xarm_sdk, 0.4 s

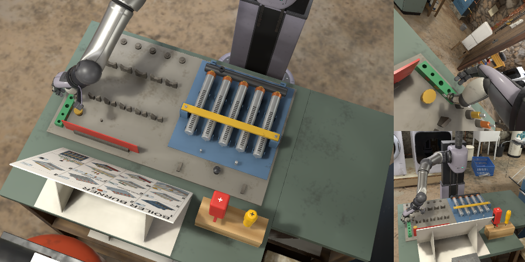R 571 -494 65, 0 0 -100, 0 -100 0, 30, tips 13 18 104, 20 61 105, 5 61 105, -9 34 56. Base. Camera 1070 61 1344, -37 -11 -92, -33 94 3
arm.set_servo_cartesian([571.0, -494.2, 64.8, -179.9, 0.0, -0.1])
arm.set_gripper_position(319)
arm.move_thumb(12.7, 18.3, 104.0)
arm.move_index(19.7, 61.0, 105.3)
arm.move_middle(5.1, 61.3, 105.0)
arm.move_ring(-8.7, 33.6, 55.6)
base.move(0.0, 0.0, 0.0)

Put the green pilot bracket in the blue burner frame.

arm.set_servo_cartesian([571.4, -493.6, 62.5, -180.1, 0.0, 0.0])
arm.move_thumb(12.8, 18.0, 104.1)
arm.move_index(19.7, 61.7, 105.2)
arm.move_middle(5.0, 60.5, 105.1)
arm.move_ring(-8.8, 33.6, 55.0)
